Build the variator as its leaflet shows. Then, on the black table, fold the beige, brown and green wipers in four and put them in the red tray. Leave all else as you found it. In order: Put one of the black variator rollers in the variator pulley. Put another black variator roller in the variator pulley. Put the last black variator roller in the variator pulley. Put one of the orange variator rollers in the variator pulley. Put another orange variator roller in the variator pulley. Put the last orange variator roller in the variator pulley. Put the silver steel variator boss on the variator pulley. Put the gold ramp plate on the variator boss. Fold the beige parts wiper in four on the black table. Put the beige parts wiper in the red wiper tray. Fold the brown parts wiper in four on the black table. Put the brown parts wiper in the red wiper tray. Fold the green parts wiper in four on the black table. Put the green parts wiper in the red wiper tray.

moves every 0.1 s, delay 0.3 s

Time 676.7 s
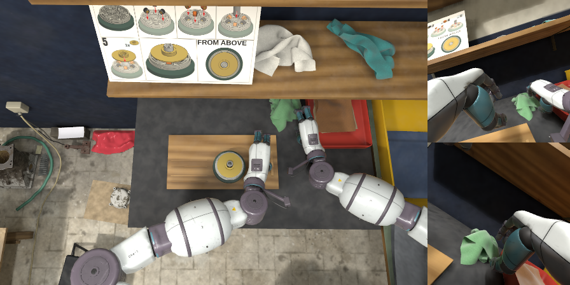C575 R589783350495575566494433574049t521523653i530593654m505593654e683726230 L550755316527582551511550414042t521473653i530411654m506411655e433706220

R500504502
R501508504
R500513506
R500513508e492505502
R500512509
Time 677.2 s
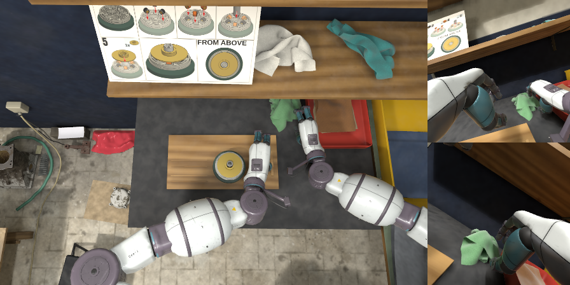C575 R589783351495574567495433574049t521523653i530593654m505593654e682726230 L550755316527582551511550414042t521473653i530411654m506411655e433706220

R500509509
R500508509
R500505509
R500505510
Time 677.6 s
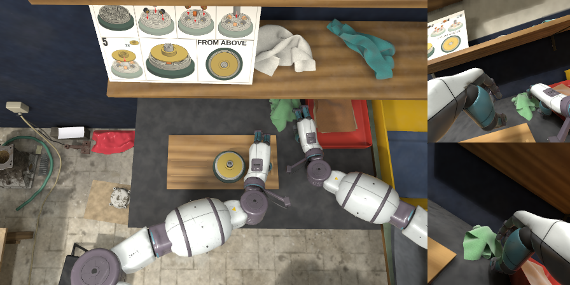C575 R589789354495574567495433574049t521523653i530593654m505593654e679729230 L550755316527582551511550414042t521473653i530411654m506411655e433706220

R500505510
R500505511t499497501
R500505510
R501504510t499495501e492499504
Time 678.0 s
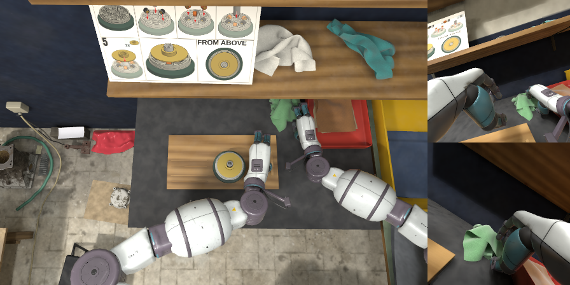C575 R589790358495574567495433574047t522525653i530593654m505593654e676730231 L550755315527582551511550414042t521473653i530411654m506411655e433706220

R501505509
R501505509t500494501
R500505507t499494500
hold
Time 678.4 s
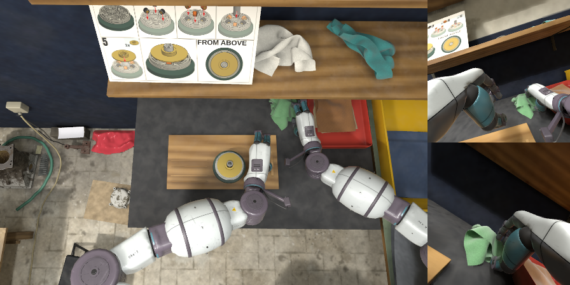C575 R589790360494575566495434575046t521526653i530593654m505593654e674730232 L550755315527582551511550414042t521473653i530411654m506411655e433706220

Rt499493500
R501506503t500494501
Rt500493501
hold
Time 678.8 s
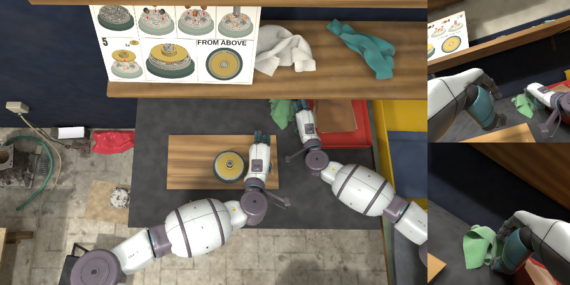C575 R589790362495575566495434575048t521524653i530593654m505593654e673729233 L550755315527582551511550414042t521473653i530411654m506411655e433706220

hold
R500503501499500499500t499491501i500502500m500503500 L500501502
R500500499498500499500t499490501
R500497497497500499500t499485501i500505500m500505500
R501496494496500500500t499488501i500502500m500501500
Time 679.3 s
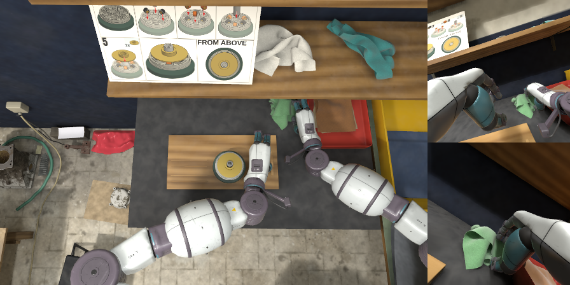C575 R589790363495575566495434575048t522524653i530593654m505593654e673729233 L550755315527582551511550414042t521473653i530411654m506411655e433706220

R501496494496500500500t499486500i500504500m500503500
R501499494496500499500i500501500m500501500
R500500495496500499500t500490499i500505500m500505500
R500501496496500500500i500503500m500503500
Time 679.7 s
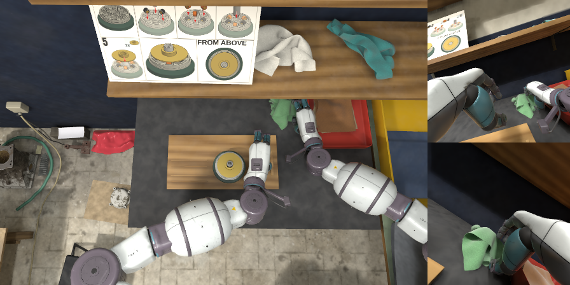C575 R589788361495578562495438578061t521515654i530597654m505597654e675726233 L550755316527582551511550414042t521473653i530411654m506411655e433706220

R500503497496500500500t500489499i500506500m500506500
R500504497496500500500t501488499i500506500m500506500
R500504498497500499500
Rt501488499
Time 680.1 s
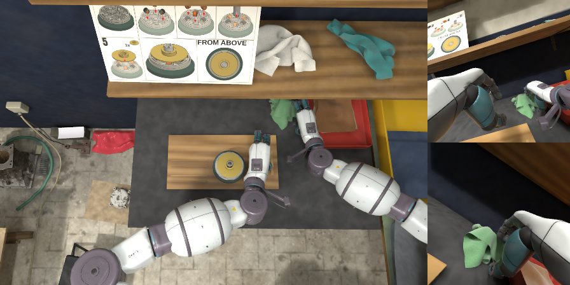C575 R589788359495581558494442581070t521511653i530601654m505601654e676723234 L550755316527582551511550414042t521473653i530411654m506411655e433706220

R500504499t500488499
hold
hold
hold
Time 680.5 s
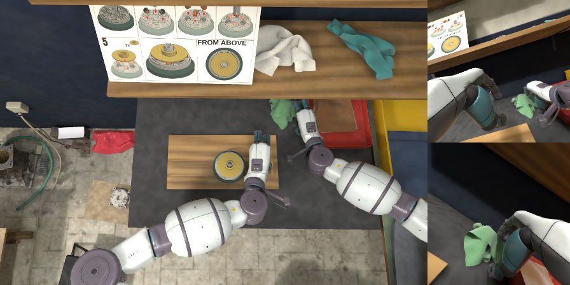C575 R589788359496583556494444583076t521510653i530606654m505606654e676722234 L550755316527582551511550414042t521473653i530411654m506411655e433706220

R499499495499497498500t500498500i500496500m501497500e503491502
R497493490498495495500t500503500i500493500m501493500
R495486486496492492500t500508500i500490500m500490500
R493483485495489490500t500512500i500495500m500490500
R494486487496487490500t500511500i500495500m500495500
R495495488497485490500t500504500i500496500m500496500e506472503
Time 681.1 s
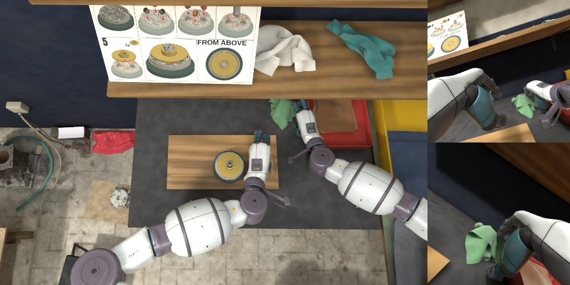C575 R589787356497584554488446583071t521510653i530601654m506602654e678716235 L550755316527582551511550414042t521473653i530411654m506411655e433706220

R496500491498485491500t500503500e504476503
R495499493499484492500t500499500i500499500m500499500e503477503
R494500493499485492500t500506500i500496500m500498500
R494499493499485492500t500502500i500499500m500500501
